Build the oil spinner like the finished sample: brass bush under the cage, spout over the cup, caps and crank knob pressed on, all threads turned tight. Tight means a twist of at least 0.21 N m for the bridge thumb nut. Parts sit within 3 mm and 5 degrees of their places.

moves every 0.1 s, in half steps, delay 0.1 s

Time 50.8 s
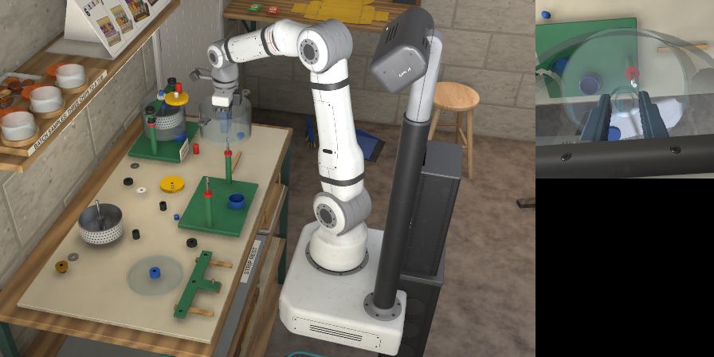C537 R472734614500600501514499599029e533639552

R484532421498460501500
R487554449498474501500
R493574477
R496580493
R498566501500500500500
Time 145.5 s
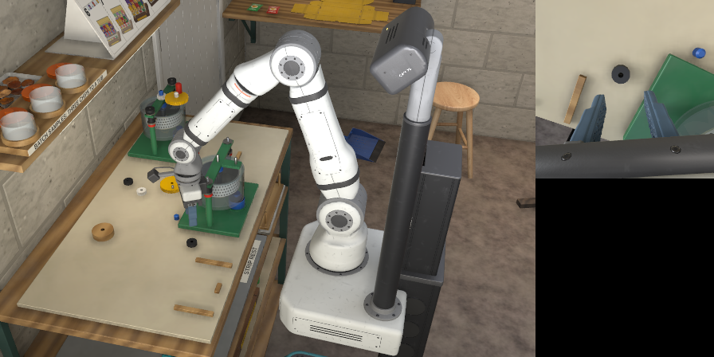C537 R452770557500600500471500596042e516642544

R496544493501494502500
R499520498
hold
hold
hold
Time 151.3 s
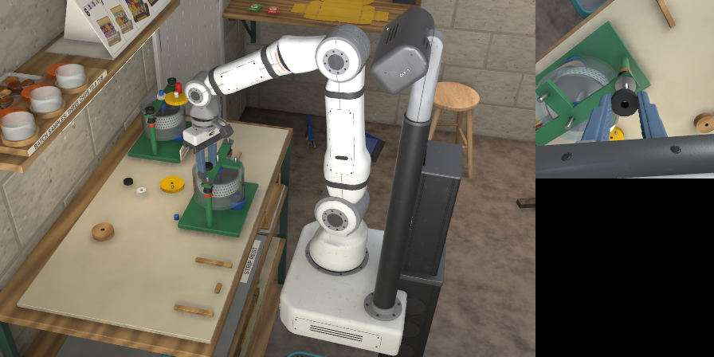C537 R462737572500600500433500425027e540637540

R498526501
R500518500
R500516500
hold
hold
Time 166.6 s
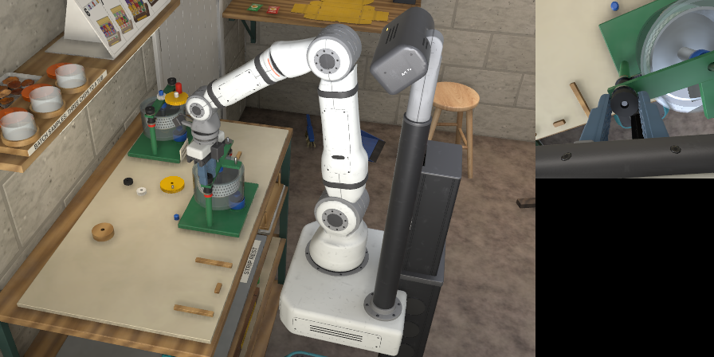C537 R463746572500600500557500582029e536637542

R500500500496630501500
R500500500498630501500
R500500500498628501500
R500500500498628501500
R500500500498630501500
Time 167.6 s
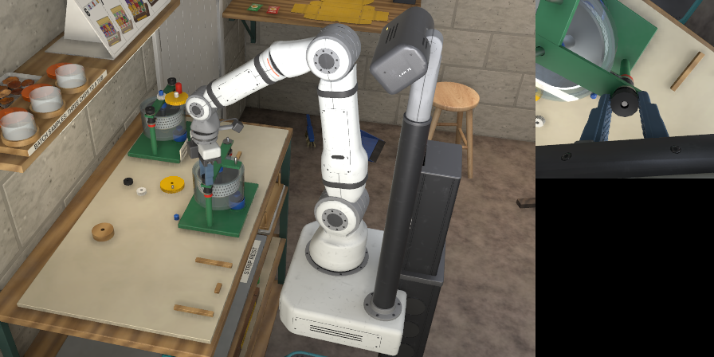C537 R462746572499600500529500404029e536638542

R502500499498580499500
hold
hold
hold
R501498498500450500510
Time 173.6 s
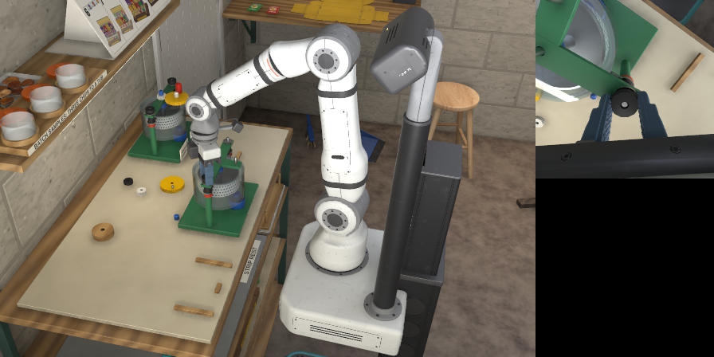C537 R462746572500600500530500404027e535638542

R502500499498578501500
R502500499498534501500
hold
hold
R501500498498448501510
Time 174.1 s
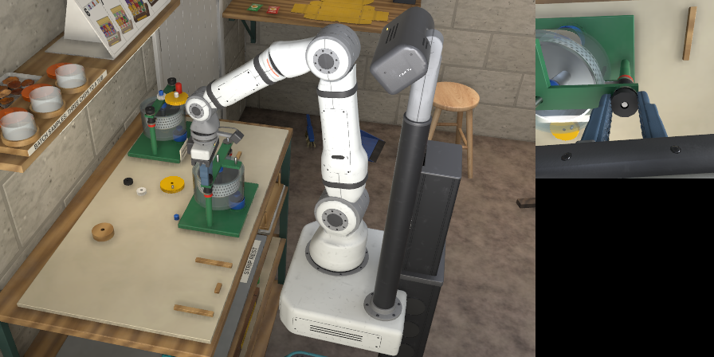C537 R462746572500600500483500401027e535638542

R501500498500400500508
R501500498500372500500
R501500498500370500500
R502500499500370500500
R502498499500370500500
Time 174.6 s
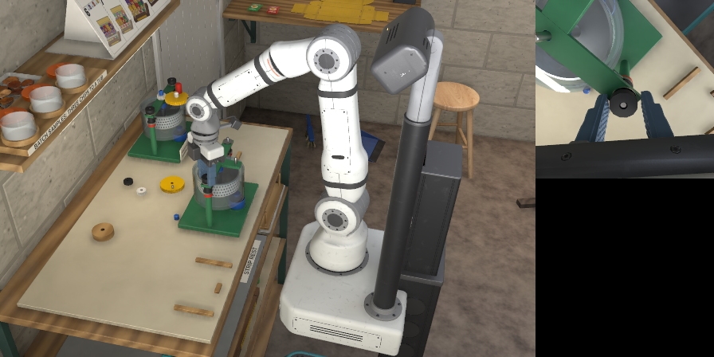C537 R462746572499600500566500424035e536638542

R500498500502370499500
R501500502502372499500
R501500502502372499500
R502500501500372500500
R502500499500370500500
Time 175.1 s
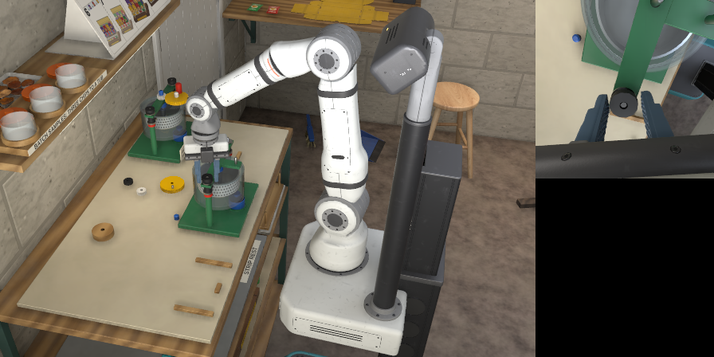C537 R463746572500600500596500526035e536638542

R502500499502370499500
R501500502502372499500
R501498502502372499500
R499500502500372500500
R498500501500370500500
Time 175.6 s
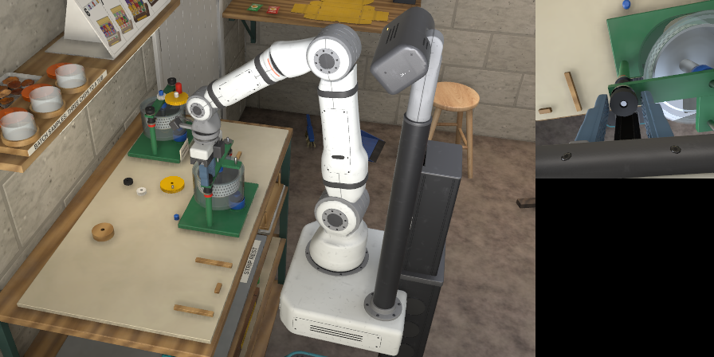C537 R463746572500600500518500598035e536638542

R501500502500372500500
R501500502502372501500
R500500500502372501500
R498500501502370499500
R498498501502370499500
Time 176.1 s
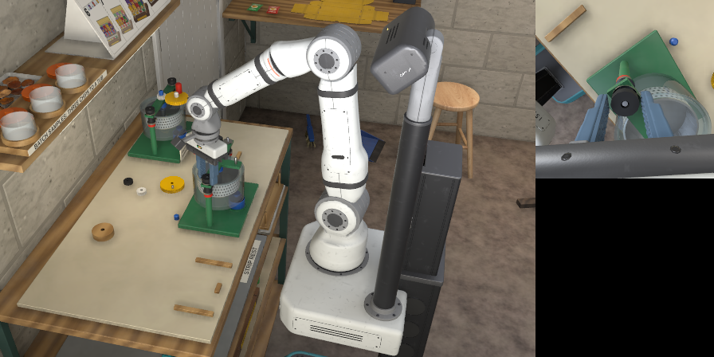C537 R463746572500600500420500559035e536638542

R498500501500372500500
R499500498500372500500
R499500498500372500500
R498500501502370501500
R500500500502380501500
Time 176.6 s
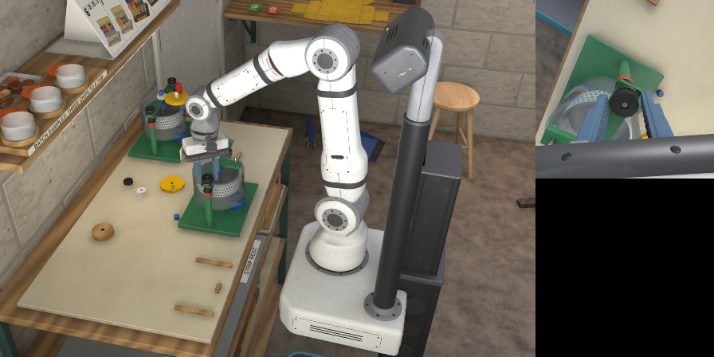C537 R462746572500600499411500453035e535638542

R500500500500420500500
hold
R500500500500494500500
hold
hold
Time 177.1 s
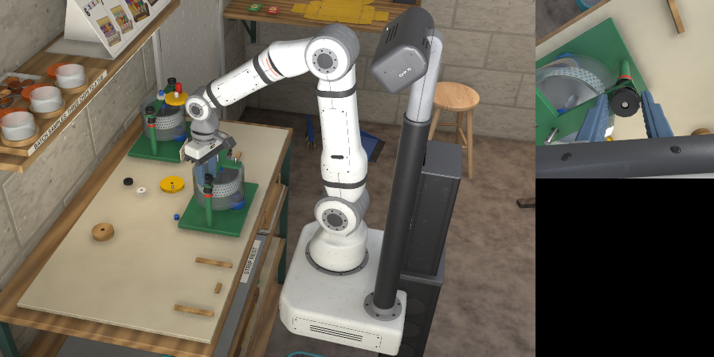C537 R462746572500600499442499418035e535638542

hold
R498500501500538500485
R500498500498574501500
R500498500498594501500
R501500502500596500500
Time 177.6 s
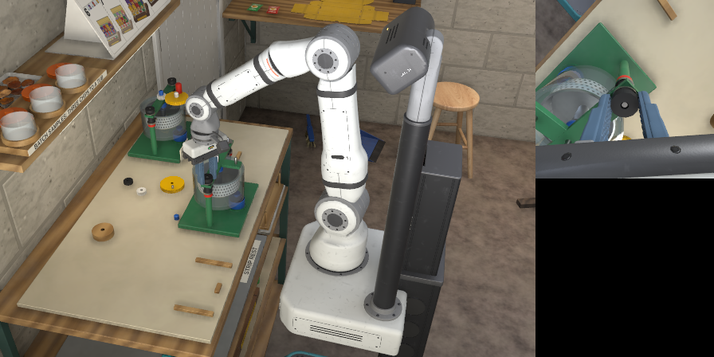C537 R462746572500600499419499441029e535638542

R501500502500596500500
R501500502500596500500
R501500502498596501490
R501500502498596501500
R501500502498596501500
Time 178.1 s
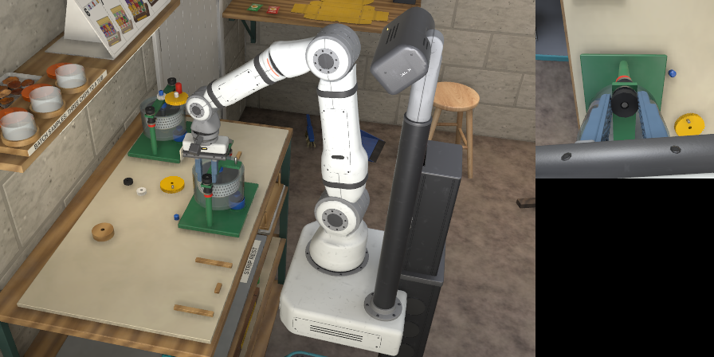C537 R462746572499600499402500521028e535638542

R501500502499594498500
R501500502499588498500
R501500502499582498500
R501500502498578501500
R501500502498576501500
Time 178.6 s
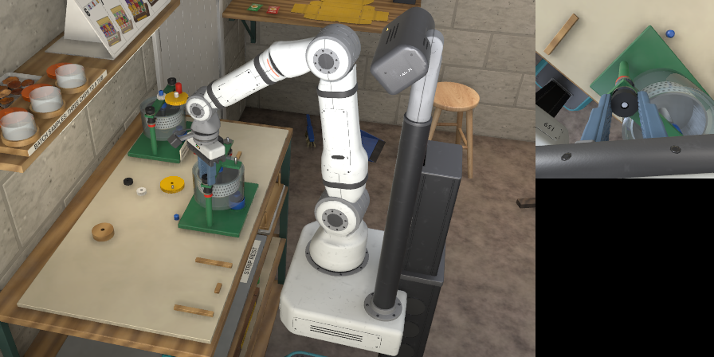C537 R462746572500600500444500583028e535638542

R502500501498576501500
R502500501498576499500
R502500499498576499500
R502500499498576501500
R502500499498576501500
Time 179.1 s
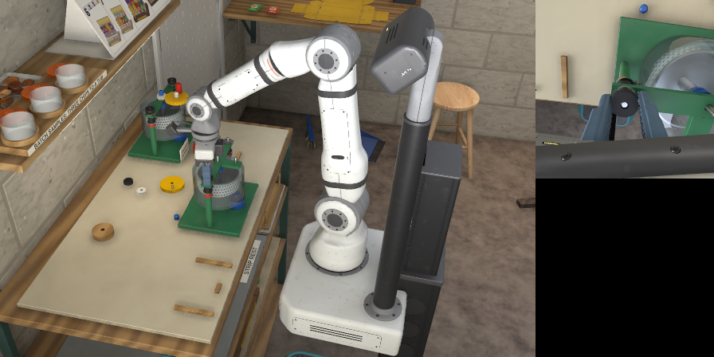C537 R463746572500600500507500600028e536638542

R502500499498574501500
R502500501498558501500
R502500501498538501500
R502500501498528501500
R502500501500526500500
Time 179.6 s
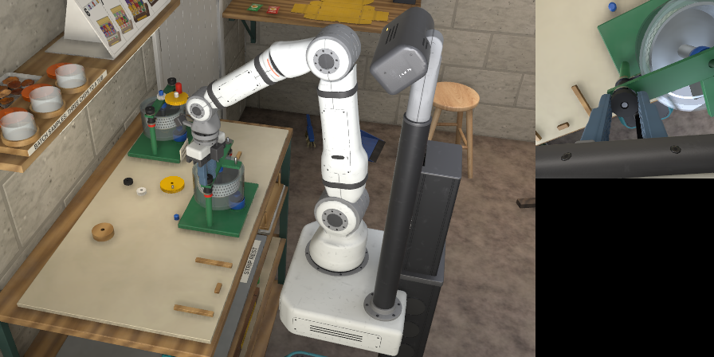C537 R462746572500600500554501584028e536638542

R502500501500526500500
R502500501500528500500
R502500499498544501500
R502500499498562501500
R502500499498574501500
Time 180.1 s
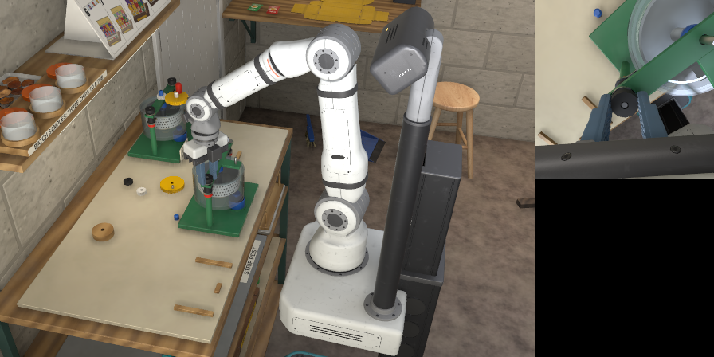C537 R462746572500600500577501564028e536638542

R502500499500576500500
R502500499498576501500
R502500499498576501500
R502500499498576501500
R502500499500574500500
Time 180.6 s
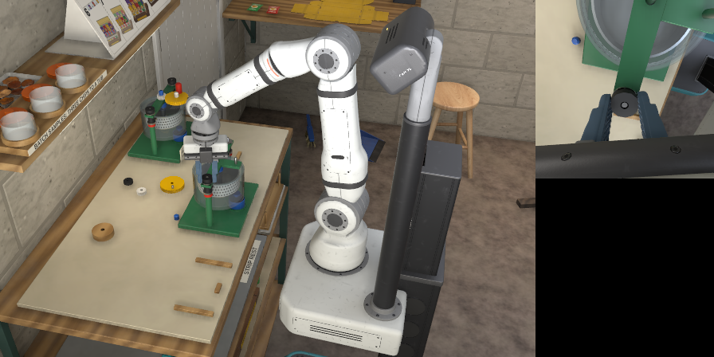C537 R462746572499600499600501503028e536638542

R502500499500558500500
R502500499500484500500
R502500499500462500500
hold
hold
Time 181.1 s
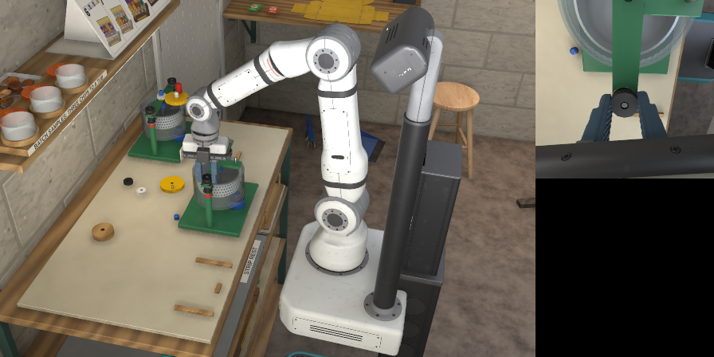C537 R462746572499600499600501490027e536638542

hold
R500500500500510500500
R500500500500518500500
R500500500500518500500
hold
hold
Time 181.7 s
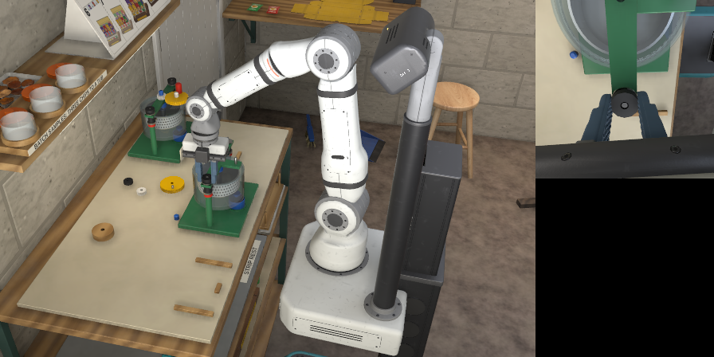C537 R462746572499600500598500482027e535638542

R500500500500502500515
hold
hold
R500498500
hold
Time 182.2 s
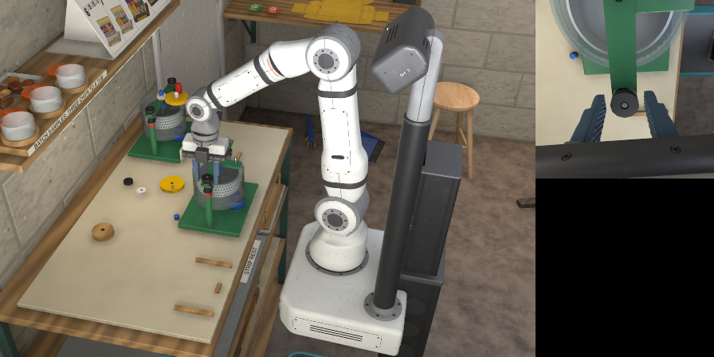C537 R462746572500600500598500482042e535638542

hold
R500496500
R500486500
R499476502500498500500
R485468513500488500500
R468468526500476500500
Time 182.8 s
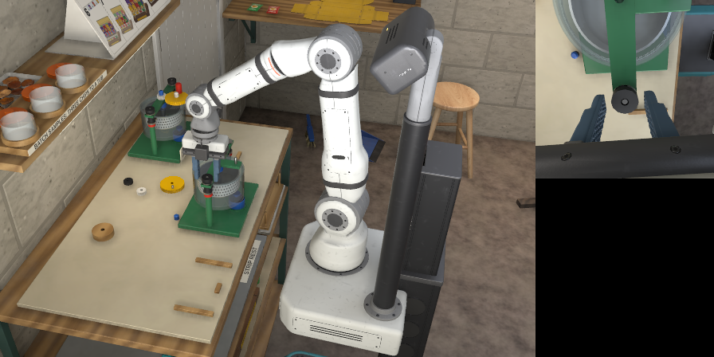C537 R462744572499600500598500482042e537637542

R442488544499458498500
R425512559499442498500
R411538569501434498500
R410554571502432499500
R410560571501432502500
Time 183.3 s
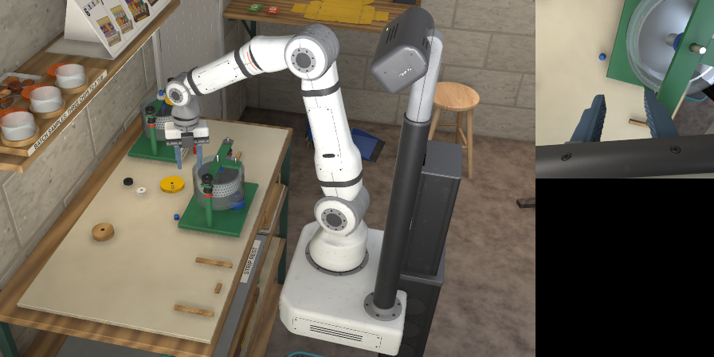C537 R447743583501600499598499520042e522641549

R408562572501430502500
R408560572501430502500
R408560572502432501500
R408560572502432501500
R408560572502432501500
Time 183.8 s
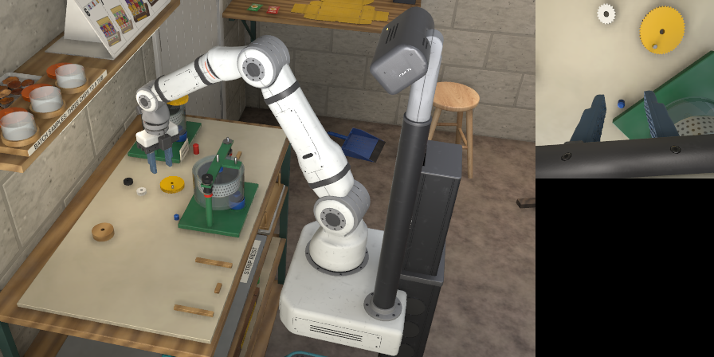C537 R424758601501600499569500572042e497655564

R408562570500432500500
R411560569500432500500
R420554562501440502500
R432544553502450501500
R452530537502464501500
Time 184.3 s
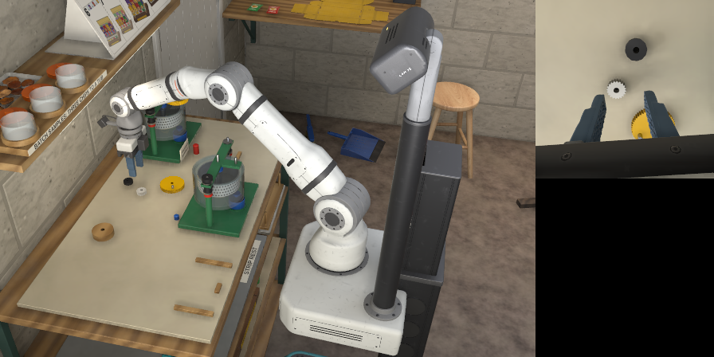C537 R402773619501600499518501598042e477679577

R469518523501476502500
R487508512501488502500
hold
hold
R499498498
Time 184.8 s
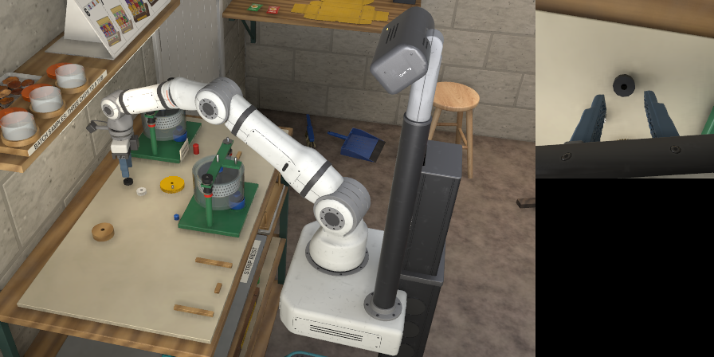C537 R395778624501600500499500600042e471689581

hold
R500504500
R500514500
R500530500
R498546501
R499550498
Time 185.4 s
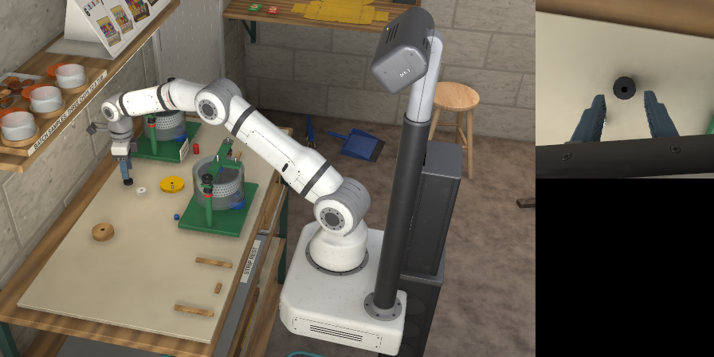C537 R395781624500600500499500600042e471690581

R500538500
R500520500
R500508500
hold
hold
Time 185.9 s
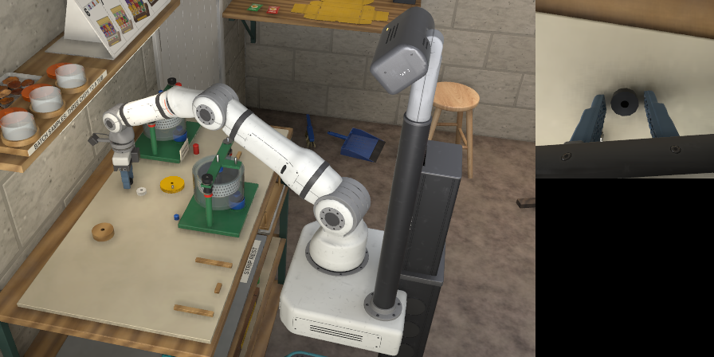C537 R395789624501600500499500600042e469694582

hold
hold
R500498500500500500482
hold
hold
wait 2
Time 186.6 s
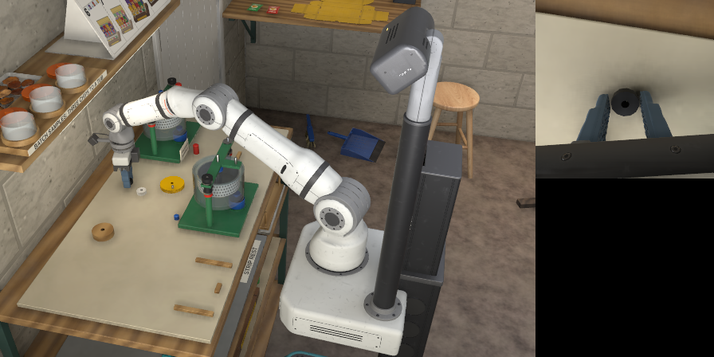C537 R395789624500600500499500600029e469694582

hold
hold
R500500500501500502495
hold
R502500499500500500500
R502498499
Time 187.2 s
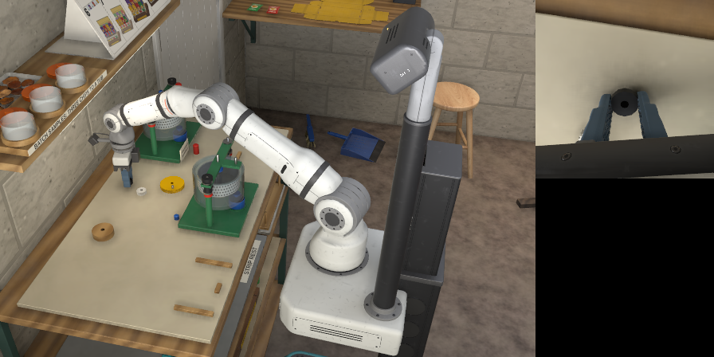C537 R395789624500600500499500600027e469694582

R502486499
R508470500500496500500
R529446498500482500500
R553430497500464500500
R582420497500442500500
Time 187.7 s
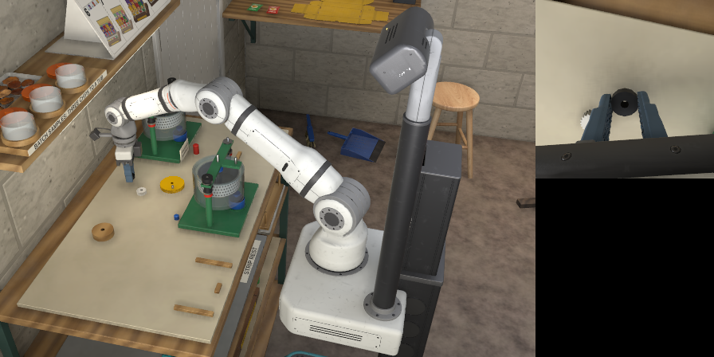C537 R398782624500600500491500600027e472689581

R607424497499426498500
R619426495501418498500
R621426493501414498500
R619426493501414498500
R619426495499414498500
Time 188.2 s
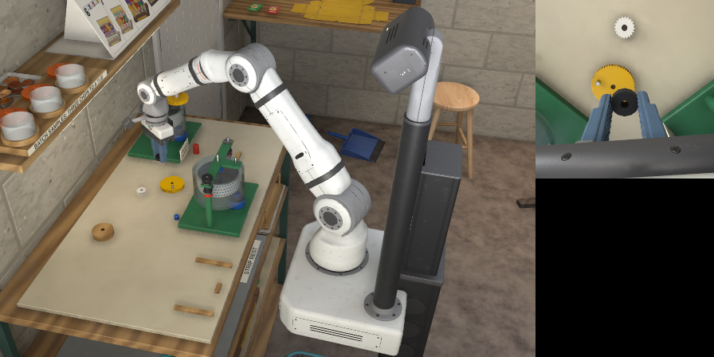C537 R425763623500600501431499573027e491664576

R619426495499414498500
R621426495499414498500
R621426495501414498500
R619428495501416498500
R609434496501422498500
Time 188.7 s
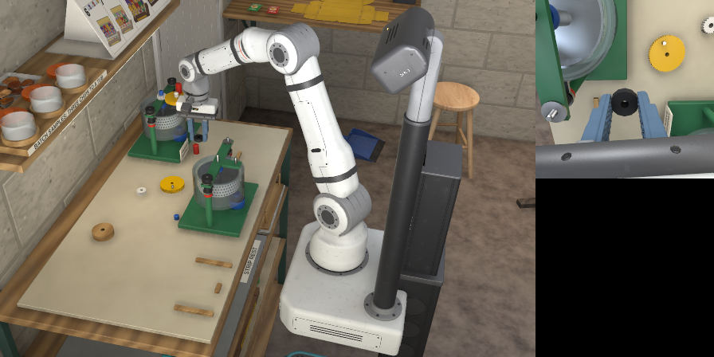C537 R455744621499600501400499507027e515647566

R593442496499432498500
R566458498499450498500
R541474499499470498500
R519488501499486498500
R506496500
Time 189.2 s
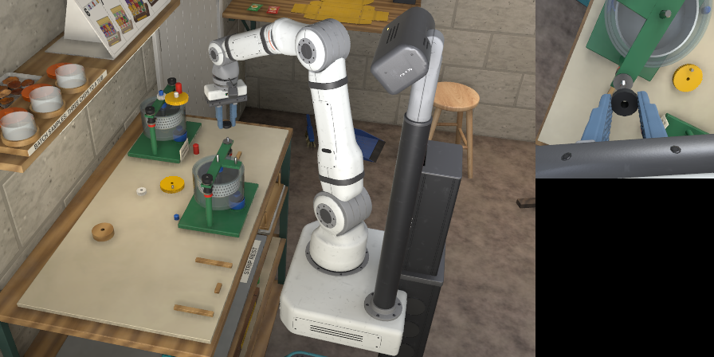C537 R473733621500600500407500463027e531640556

hold
hold
R498510501
R499524502
R499538502
R498544501
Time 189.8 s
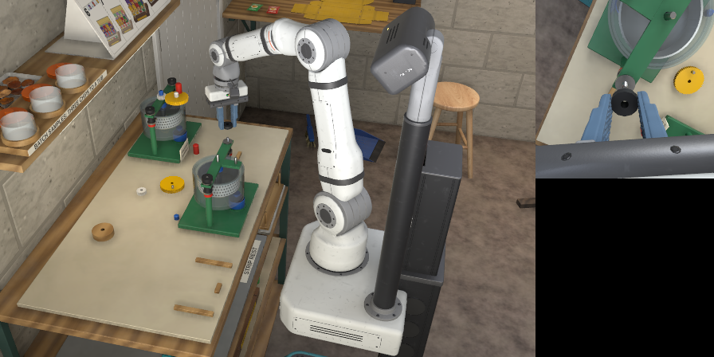C537 R473735621500600500408500462027e530640557

R498536501
R498526501
R500518500
R500516500
hold
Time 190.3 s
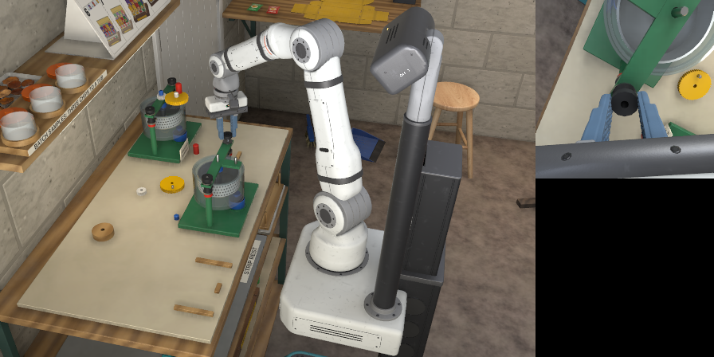C537 R473743621500600500408500462027e528641559

hold
R500502500
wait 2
R500502500501548502500
R500502500501596502500
R500502500501624502500
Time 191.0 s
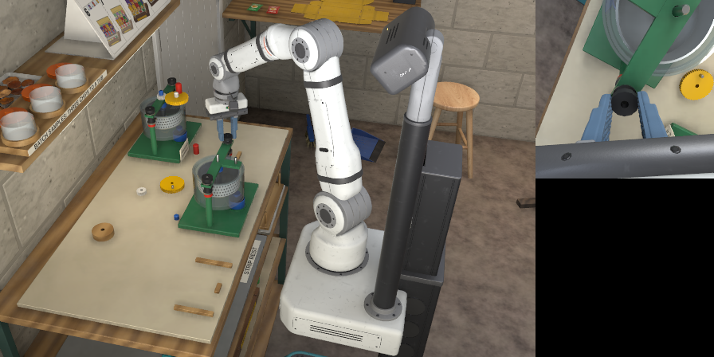C537 R473744621500600500404500471027e528641560

R500502500499626502500
R500502500499628504500
R500502500501628504500
R502502499501628502500
R502502499501628502500
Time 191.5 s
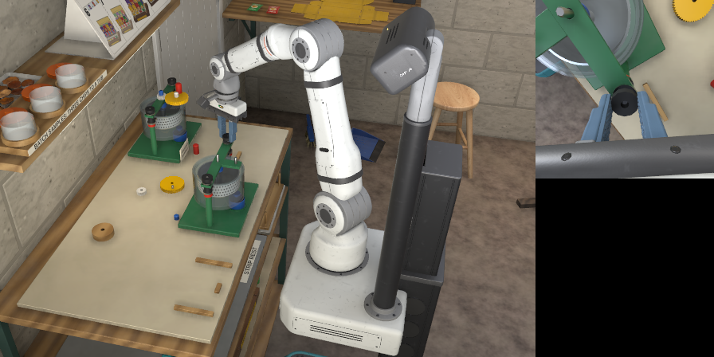C537 R473744621500600500430500571027e528641560

R502502499499628502500
R502502499499628502500
R502502499499626502500
R502502499499626502500
R502502499499628502500
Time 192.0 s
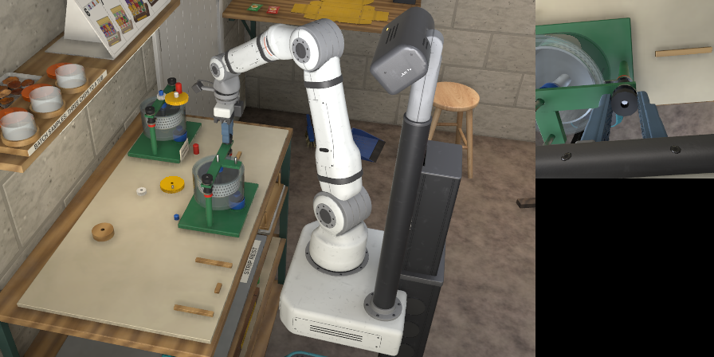C537 R473745621500600501531499595027e528641559

R499502498499628502500
R499502498499626502500
R499502498497626503500
R499502498497626503500
R499502498499628502500
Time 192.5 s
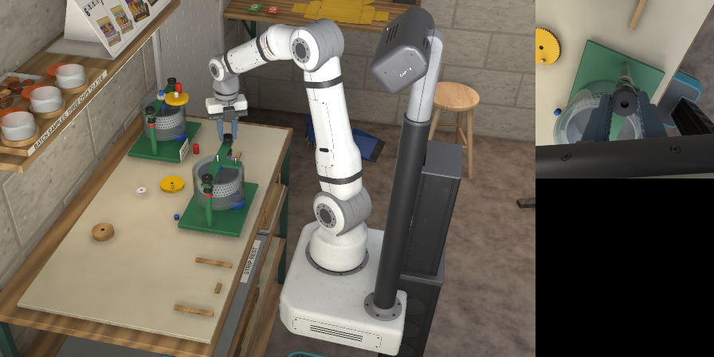C537 R473745621500600501599500515027e528641559

R499502498499628502500
R499502498499626504500
R500502500499626504500
R498502501501626502500
R498502501501628502500
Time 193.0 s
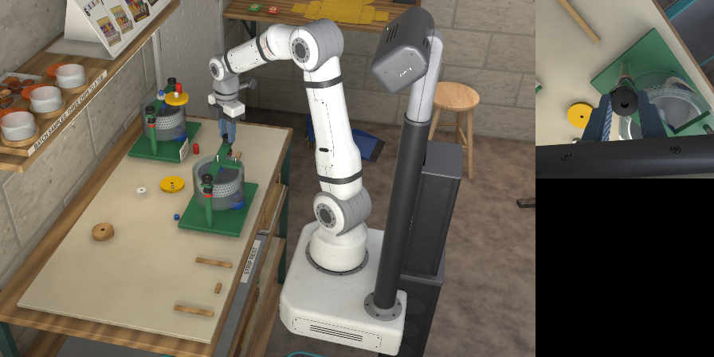C537 R473745621500600500559500419027e528641560

R498502501499626502500
R498502501499626502500
R498502501501618502500
R498502501501578502500
R498502501501534502500
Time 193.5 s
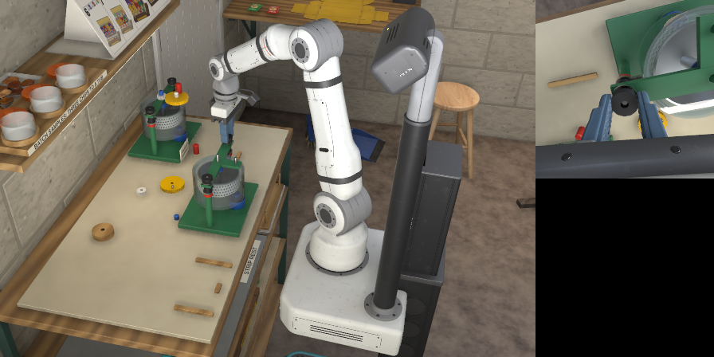C537 R473745621500600501456501410027e527641560

hold
hold
R500500500500500500500
hold
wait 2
R498500501500450500510
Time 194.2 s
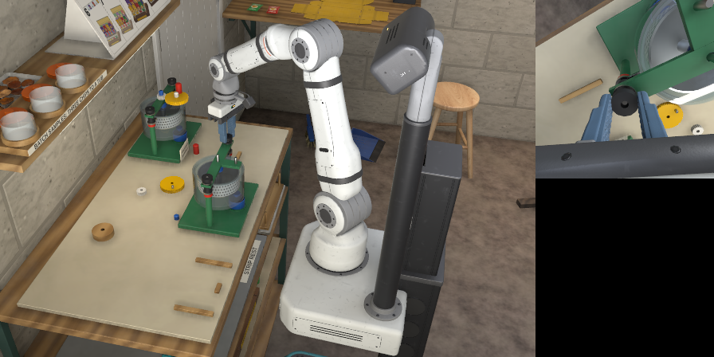C537 R473745621500600501443501418027e528641560

R498502499500400500508
R499502498500372500500
R501500498500372500500
R502498499502372499500
R500500500501372498500
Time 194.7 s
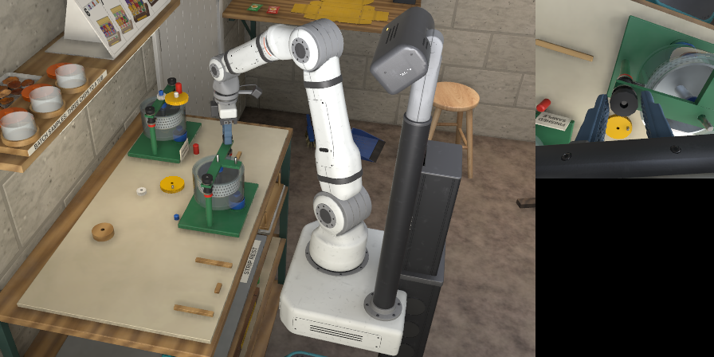C537 R473745621499600500527501404035e528641560

R500500500501370498500
R500500500499370498500
R502500499499372498500
R502500499501372498500
R502500499502372499500
